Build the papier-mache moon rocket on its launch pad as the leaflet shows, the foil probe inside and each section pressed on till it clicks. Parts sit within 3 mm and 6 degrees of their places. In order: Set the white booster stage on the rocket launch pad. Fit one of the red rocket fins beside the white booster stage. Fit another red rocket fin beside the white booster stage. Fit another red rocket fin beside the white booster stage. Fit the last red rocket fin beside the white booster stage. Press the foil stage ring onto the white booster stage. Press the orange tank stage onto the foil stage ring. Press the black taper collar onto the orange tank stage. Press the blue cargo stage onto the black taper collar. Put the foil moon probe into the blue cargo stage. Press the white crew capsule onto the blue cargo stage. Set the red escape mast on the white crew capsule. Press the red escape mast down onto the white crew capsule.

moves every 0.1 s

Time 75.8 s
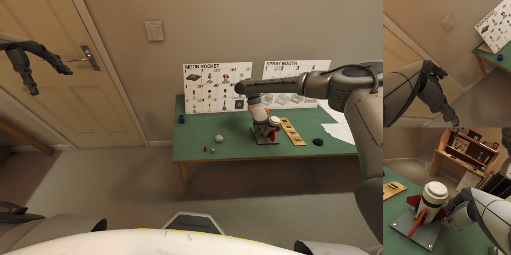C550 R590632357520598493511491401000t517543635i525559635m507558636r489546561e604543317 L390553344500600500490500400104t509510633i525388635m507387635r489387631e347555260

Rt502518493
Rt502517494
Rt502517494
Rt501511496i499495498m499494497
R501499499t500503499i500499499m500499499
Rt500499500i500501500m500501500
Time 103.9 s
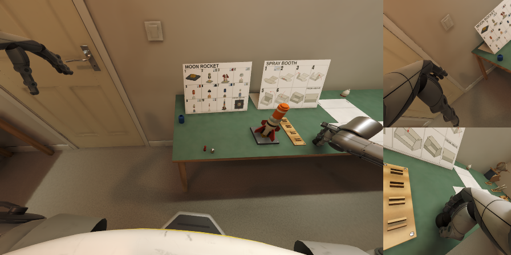C550 R673643346500600499568500573038t514522634i526576635m507576635r489543571e653567241 L389552344500600500490500400104t509510633i525388635m507387635r489387631e346554260

Rt502519496i499491498m500494497r500500497
Rt501517497m500493498r500500497
Rt501516497i499491498r500500497
R500498499t501516496i499490498m500493498r500500497
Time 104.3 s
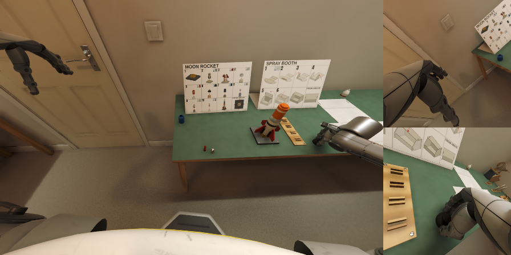C550 R673643346500600499568500573034t514525634i526575635m507575635r489544568e653567241 L389552344500600500490500400104t509510633i525388635m507387635r489387631e346554260

R500493499t501516496r500500497
R499486499t501516496r500501497
R495475500500499500500t501516497r500501497
R489465501t501516497r500501497
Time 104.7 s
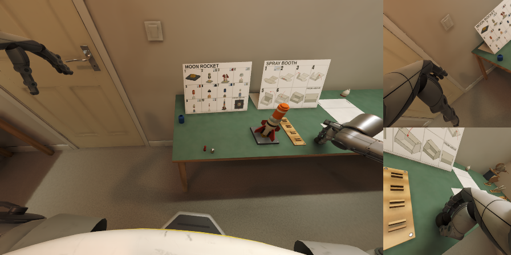C550 R672637346500600499568500574034t514525634i526575635m507575635r489544563e653563241 L389552344500600500490500400104t509510633i525388635m507387635r489387631e346554260

R481456503500498500500t501516497
R474452504500496500500t501516496i498491498r500501498
R471450504500495500500t501516496e501472501
R470450505500496500500t501516496r499502499
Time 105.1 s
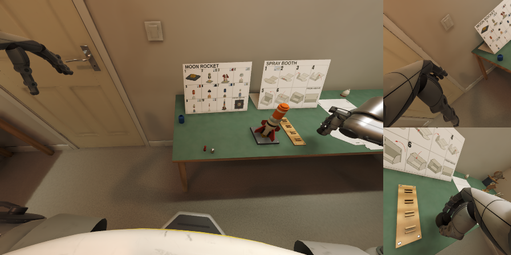C550 R663618348501600500564499577034t514525634i526575635m507575635r489545561e654552240 L389552344500600500490500400104t509510633i525388635m507387635r489387631e346554260

R470450504499496501500t501516496
R469451504499495501500t501516496r500501500
R470449504500495500500t501516496
R469450505500496500500t501516496
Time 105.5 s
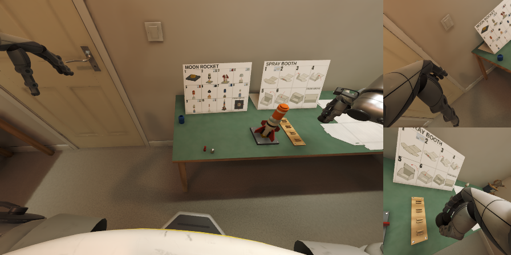C550 R650598350501600500559499581034t514525634i526575635m507575635r489547560e654544241 L389553344500600500490500400104t509510633i525388635m507387635r489387631e346555260

R468452505499496501500t501516496
R466456505499495501500t501516496
R460468506500495500500t501516496
R453480507500496500500t501516497
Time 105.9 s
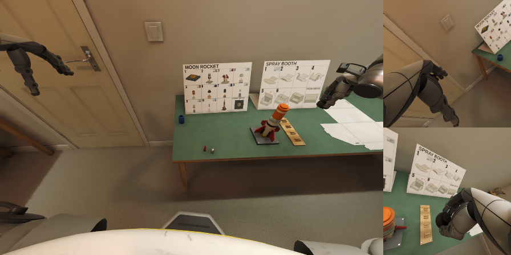C550 R635581353501600500554500584034t514525634i526575635m507575635r489547560e653542248 L390553344500600500490500400104t509510633i525388635m507387635r489387631e346555260

R448491509500496501500t500516497
R445497509500496501500t500516496e491515537 Le500499501
R447501508499496500500t500516496
R453503507499496500500t500516496
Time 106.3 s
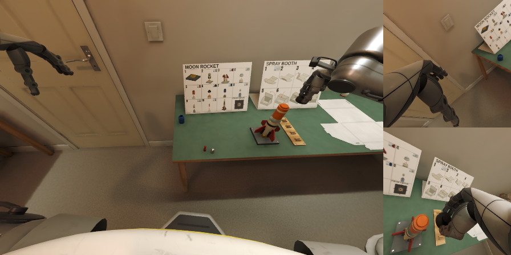C550 R613579357501600500549500587034t514525634i526575635m507575635r489547560e650548262 L390552344500600500490500400104t509510633i525388635m507387635r489387631e346554260

R468508505500497500500t500516496
R483512502t500516496
R494513499500499501500t500516496
R499510499t500516496
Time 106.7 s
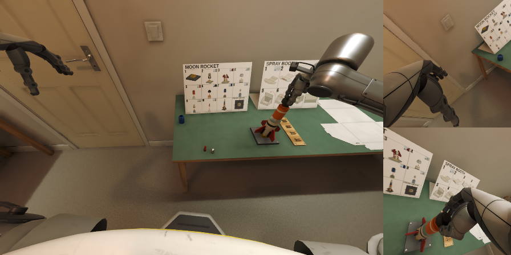C550 R604583358501600499547500588034t514525634i526575635m507575635r489547560e647553268 L389552344500600500490500400104t509510633i525388635m507387635r489387631e346555260

R500505499t500516496
R500501499t500516496
Rt500516496
Rt500516496
Rt500516496
Rt500516496
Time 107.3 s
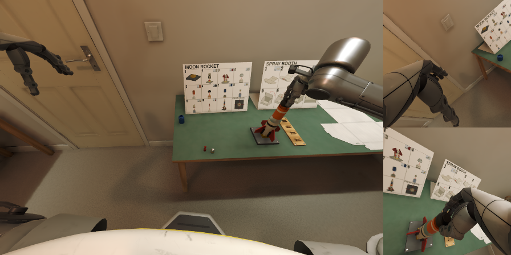C550 R603585358501600499547500589034t514525634i526575635m507575635r489547560e648554268 L389552344500600500490500400104t509510633i525388635m507387635r489387631e346555260

R501500499t500516496
R502500498t500516496
Rt500516496
Rt500516496
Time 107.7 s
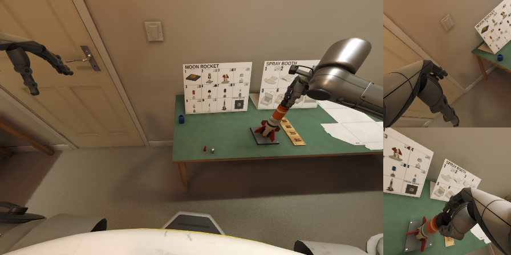C550 R604585358501600499547500589034t514525634i526575635m507575635r489547560e648553268 L389552344500600500490500400104t509510633i525388635m507387635r489387631e346555260

R500499499t500516496
Rt500516497
R500500500t500516497
R501502500501500500500t500516496
R501504499t500516496i499491498
R501505499t500516496m499494498
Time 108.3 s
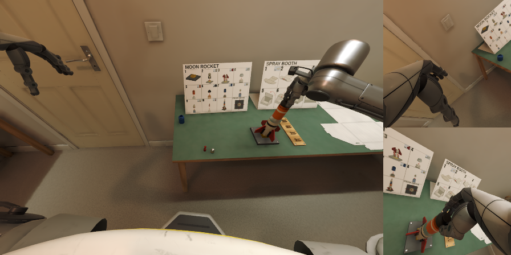C550 R604586358501600500547500588034t514525634i526575635m507575635r489547560e648554267 L390552344500600500490500400104t509510633i525388635m507387635r489387631e346555260

R500505499t500516496
R500505499t500516496
R500503499t499516497
Rt499516497
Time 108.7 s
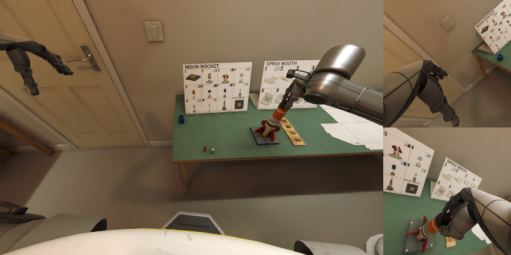C550 R604588358501600500547500589034t514525634i526575635m506575635r489547560e648555267 L389552344500600500490500400104t509510633i525388635m507387635r489387631e346555260

Rt499516497
Rt499516496
R501500499t499516496
Rt499516496
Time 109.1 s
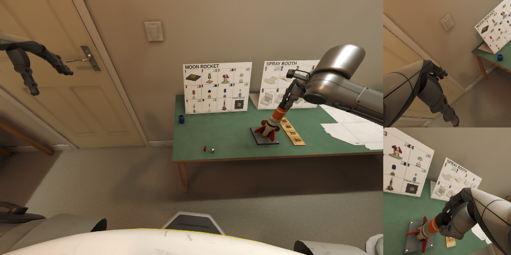C550 R604588359501600500547500589034t514525634i526575635m506575635r489547560e648555267 L390553344500600500490500400104t509510633i525388635m507387635r489387631e346555260

Rt499516496
Rt499516496i499490498
Rt499516496
Rt499516496
R500501499t499516496
Rt499516496m501494499
Rt499520495i498488497m500492498
R501502499t501532490i497482495m500486496r500499501
R501504499t502537486i497480493m499484494
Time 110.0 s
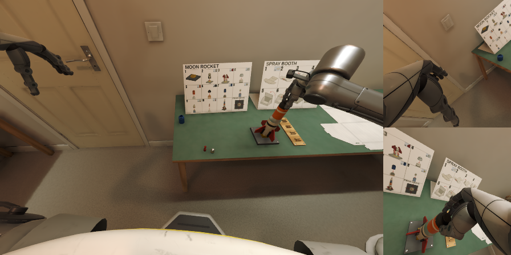C550 R604588359501600500547499588033t514525634i526574635m506574635r489547560e648555267 L390553344500600500490500400104t509510633i525388635m507387635r489387631e346555260

R501506499t502539485i497478493m500482494
R500508499t502538486r500500499
R501511499t502538486i497478493
R501513499t502538485
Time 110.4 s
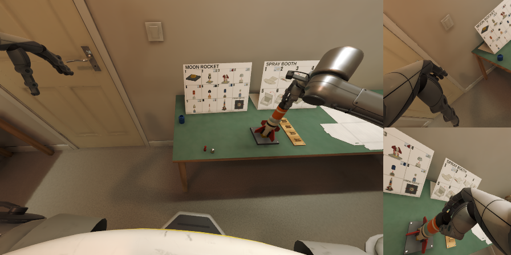C550 R604588359501600501547498588032t515526634i527574635m507574635r489546560e648556268 L390553344500600500490500400104t509510633i525388635m507387635r489387631e347555261

Rt504538485m499481492
Rt504538485
R501507498t504538485
R501503498t504539486
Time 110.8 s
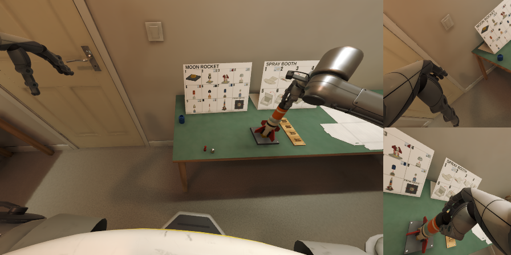C550 R604588359501600501547499588032t515526633i527574635m506574635r489546560e648556268 L390553344500600500490500400104t509510633i525388635m507387635r489387631e347555261

Rt504538486
R501503499t504538486
Rt504539486
Rt504539486
Rt504539486
Rt504539486 Lr500502500
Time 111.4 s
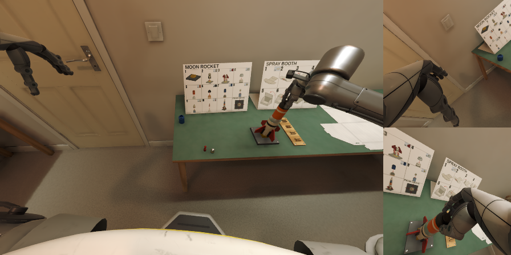C550 R604588359501600500547499588032t515526634i527574635m506574635r489546560e648556267 L390552344500600500490500400104t509510633i525388635m507387635r489387631e346555260

Rt504539486 Lr499521500
Rt504539486 Li501500500r499555485
Rt504539486 Lr500562458
Rt504539486 Lr501542444
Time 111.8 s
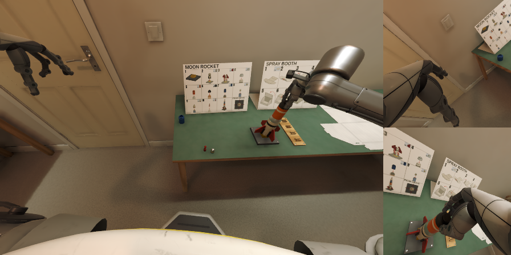C550 R604588359501600500547499588032t514526634i527574635m506574635r489546560e648556267 L390553344500600500490500400104t509510633i526388635m507387635r488451602e346555260

Rt504539485 Lr502514459
Rt504539485 Lr501502482
Rt504539485 Lr501500494
Rt503530491i497484496m500486495 L502500500t501496501i500502501m500502500r500500498
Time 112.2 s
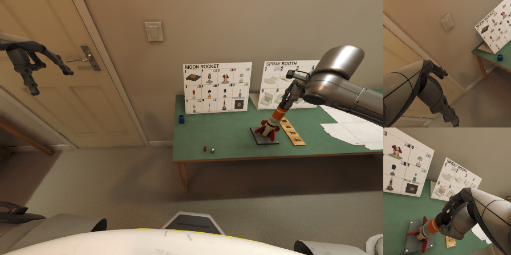C550 R604588359501600500547499588032t514526634i527574635m506574635r489546560e648556267 L390553344500600500490500400104t509510633i526388635m507387635r489457572e346555260

R501502498t501510498i499495499m500495499 L507504502500501500500t501493501i500506501m500505500
R501501499t500499500i500501500m500501500 L514509505500502500500t501491500i500509500m500508500
L524516510500503500500t502490500i500508499m500510500
Rm500501500 L532523514500504500500t502490500i500505498m500511500
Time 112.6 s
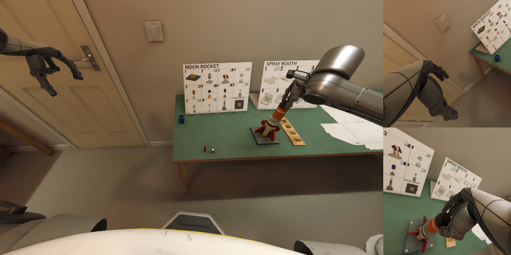C550 R604588359501600500547499588036t514523634i527576636m506575635r489546560e648556267 L397558347500600499487499401083t511498634i526399636m506398635r489457571e347553262

Rt500500499i500501500m500501500 L538527517501504500500t502490500i500505499m500511500
R500500498t500498500i500503500m500503500 L540529518501504500500t502490500i500507500m500511500e506499524
R500497498t499494500i500507500m500507500r500499503 L541529518501505499500t502489500i500510500m500510500e509511531
R500492499t499491500i499510500m500511500r500498506 L542530519501505499500t501491500i500510500m500510500e511522535
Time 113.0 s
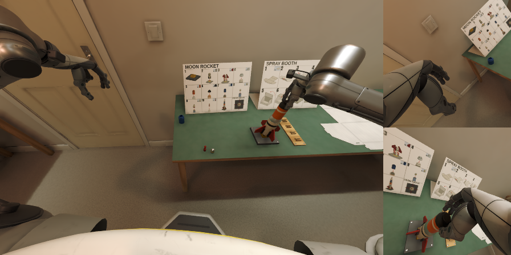C550 R604588358501600500547500588045t513519634i527581636m506581635r489545562e648555267 L413570355499600499481499402059t513485634i526409635m506412635r489457571e349552271

R500482499t499495500i499506500m501507500r500498508 L541530519501505499500t500497500i500511500m500505500e515529538
R500474499t500499500m501502500r500499506 L542531519501506499500t500498500i500505500m500504500e519534539
R500469499r500499505 L541530518501505499500t500502500i500500501m500501500e522535538
R500468499 L541530518501505499500t500493499i500502500m500505499r500500499
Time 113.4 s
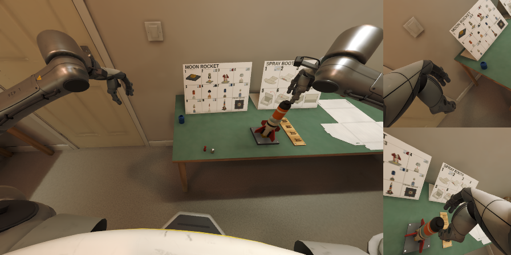C550 R604577358501600500547499588053t513516634i526585636m507585635r489543570e647551268 L431583363500600499474499404051t513483634i526414636m506416635r489457571e357564287

R500473499499500500500r500500502e497487507 L542531519501505499500t500499500i500502500m500501500r500500499
R500480499 L542530519501505500500t500497500m500502500
R500490499 L541530518501505500500t500502501m500499501r500500501
L541530518501505499500t500501500r500500501
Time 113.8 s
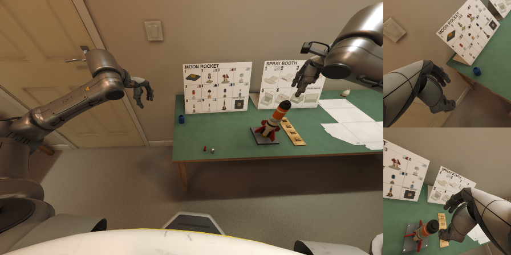C550 R604570358501600499547500588052t513516634i526585636m507585635r489543571e647546269 L446595370499600499467499405046t514480634i526417635m506418635r489457571e369576300

L542531519501505499500
L542531519501505500500
R500499499 L541530519502505500500
L540530519502505499500
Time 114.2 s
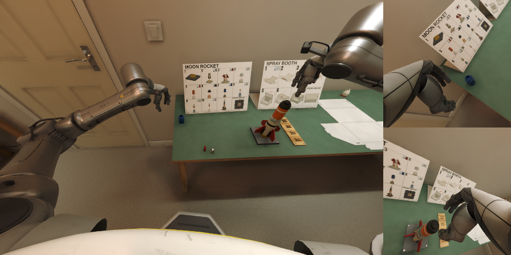C550 R604570358501600499547500588052t513516634i526585636m507585635r489543571e646546269 L463608379499600499461499408047t513481634i526417635m506418636r489457572e382586310

L539530518501505499500
L537530517501505500500
L529528513501503500500
L520525509501502499500
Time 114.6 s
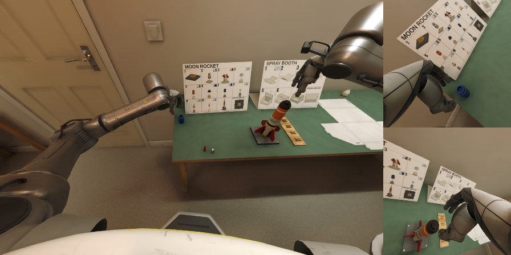C550 R604570358501600499547500588052t513516634i526585636m507585635r489543571e646546269 L479622386499600499454499411047t513481634i526417635m506418636r489457572e395593315

L511519504
L503512501
L500506499
hold
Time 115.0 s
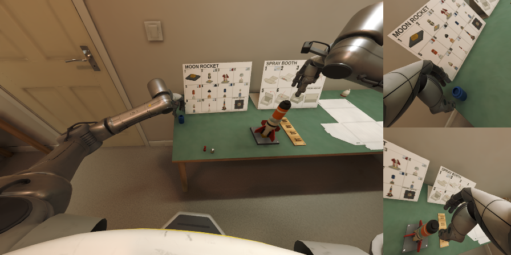C550 R604570358501600500547500588052t513516634i526585636m507585635r489543571e646546269 L481627387500600500454500411047t513481634i526417635m506418636r489457572e398596315

hold
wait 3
R497498499 L499498499
hold
hold
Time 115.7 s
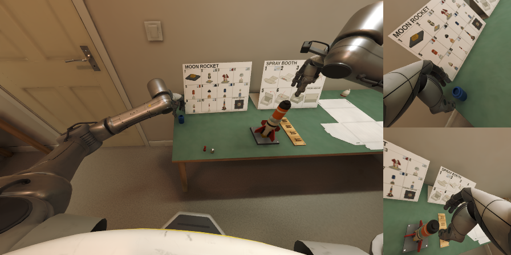C550 R603570358501600500547500588052t513516634i526585636m507585635r489543571e646546270 L481627387500600500454500411047t513481634i526417635m506418636r489457572e398596315

hold
L504505499
L508512499
L507522498
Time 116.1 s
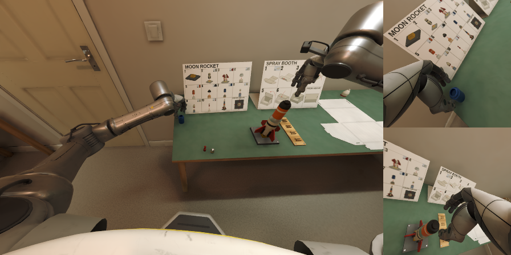C550 R603570358501600500547500588052t513516634i526585636m507585635r489543571e646546270 L483630387500600500454500411047t513481634i526417635m506418636r489457572e400598315

L503528499
L500526499
L500517499
L500508498
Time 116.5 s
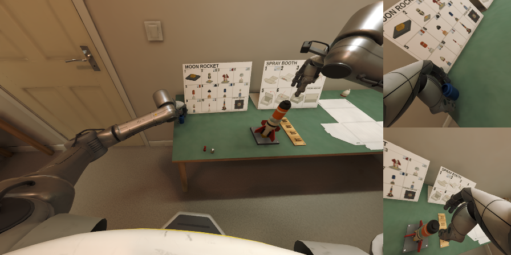C550 R603570358501600499547500588052t513516634i526585636m507585635r489543571e646546270 L484640387500600500454500411047t513481634i526417635m506418636r489457572e402603312

hold
hold
L499500500t500498500i500502500m500503499
Lt501495500i500505500m500506499
Li500505500
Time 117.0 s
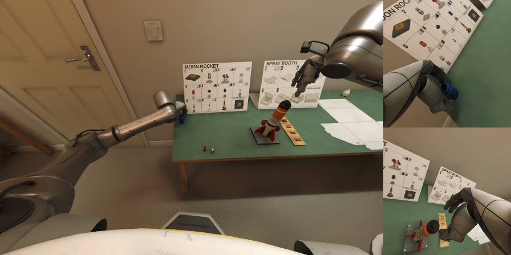C550 R603570358501600499547500588052t513516634i526585636m507585635r489543571e646546270 L484640387500600500454500411041t514478634i526420635m506422635r489457572e402603312

Lt501496500i500505500m500504500
Lt501497500i500505500m500504500
Lt500497500i500505500m500504500
Lt501497500i500505500m500504500
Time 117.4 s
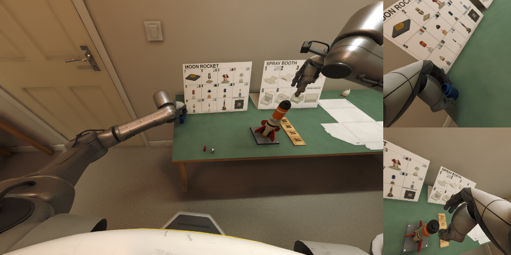C550 R603570358501600499547500588052t513516634i526585636m507585635r489543571e646546270 L484640387500600500454500411032t514475634i526426636m506426635r489457572e402603312

Lt501496500i500505500m500504500
Lt500499500i500501500m501500500
Lt500493499i499503499m500502499r500500499
Lt501486497i499506498m500505498r500500497
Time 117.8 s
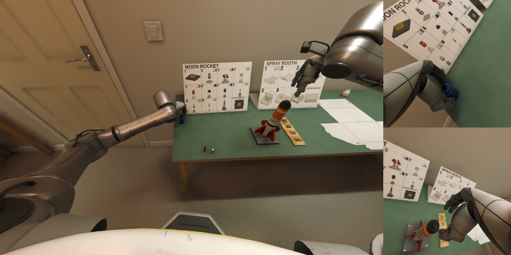C550 R603570358501600499547500588052t513516634i526585636m507585635r489543571e646546270 L484640387500600500454500411030t514474634i525428636m507427635r489457571e402603312

Lt501482495i499508497m500508497
Lt501484496i499508498r500500497
Lt501483496i499510498m500509497r500500497
Lt501484496r500500497
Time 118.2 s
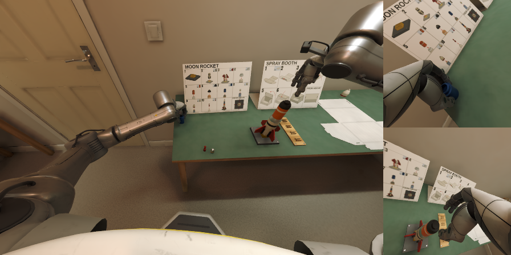C550 R603570358501600499547500588052t513516634i526585636m507585635r489543571e646546270 L484640387500600500454500411029t515473634i526428635m507428635r489457567e402603312

Lt501484496r500500497
Lt501483496r500499497
Lt501483496r500499497
Lt501483496r500499497
